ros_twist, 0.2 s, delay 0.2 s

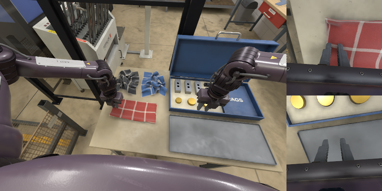R 435 -247 132, 0 0 -100, -6 -100 0, 26. L 458 219 17, 0 0 -100, -6 -100 0, 13. Base. Head 7 56. Camera 127 8 647, 56 7 -83, 12 -99 0

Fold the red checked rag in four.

right_twist: {linear: {x: 0.000, y: 0.000, z: 0.000}, angular: {x: 0.00, y: 0.00, z: 0.00}}
right_gripper: {position: 0.026}
left_twist: {linear: {x: 0.000, y: -0.001, z: -0.004}, angular: {x: 0.00, y: 0.01, z: 0.00}}
left_gripper: {position: 0.026}
cmd_vel: {linear: {x: 0.000, y: 0.000}, angular: {z: 0.00}}
head: {pan: 0.00, tilt: 0.00}
